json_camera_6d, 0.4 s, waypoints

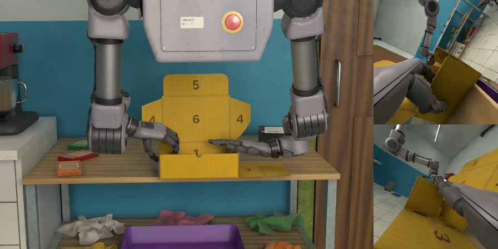R 144 139 1841, -67 74 4, -74 -67 -1, 29, tips 52 105 74, 30 143 97, 5 154 102, -20 145 97, -44 121 87. L -65 97 1841, 39 74 55, -92 34 20, 49, tips 15 -11 124, 23 -77 125, 5 -73 125, -14 -79 122, -36 -83 110. Base. Camera 1309, -1 -98 -18
{"right": {"position": [0.144, 0.139, 1.841], "rotation": [-0.022, 0.037, -0.999, -0.742, -0.670, -0.008], "gripper": 0.029, "thumb": [0.052, 0.105, 0.074], "index": [0.030, 0.143, 0.097], "middle": [0.005, 0.154, 0.102], "ring": [-0.020, 0.145, 0.097], "little": [-0.044, 0.121, 0.087]}, "left": {"position": [-0.065, 0.097, 1.841], "rotation": [0.036, 0.584, -0.811, -0.919, 0.337, 0.202], "gripper": 0.049, "thumb": [0.015, -0.011, 0.124], "index": [0.023, -0.077, 0.125], "middle": [0.005, -0.073, 0.125], "ring": [-0.014, -0.079, 0.122], "little": [-0.036, -0.083, 0.110]}, "base": [0.000, 0.000, 0.000]}

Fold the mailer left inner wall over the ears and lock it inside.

{"right": {"position": [0.146, 0.146, 1.829], "rotation": [-0.026, -0.053, -0.998, -0.744, -0.666, 0.055], "gripper": 0.033, "thumb": [0.064, 0.100, 0.074], "index": [0.031, 0.143, 0.097], "middle": [0.005, 0.154, 0.102], "ring": [-0.020, 0.144, 0.098], "little": [-0.043, 0.117, 0.090]}, "left": {"position": [-0.067, 0.114, 1.845], "rotation": [0.039, 0.663, -0.748, -0.973, 0.194, 0.122], "gripper": 0.039, "thumb": [0.016, -0.019, 0.124], "index": [0.023, -0.074, 0.125], "middle": [0.005, -0.070, 0.125], "ring": [-0.012, -0.070, 0.122], "little": [-0.034, -0.074, 0.110]}, "base": [0.000, 0.000, 0.000]}
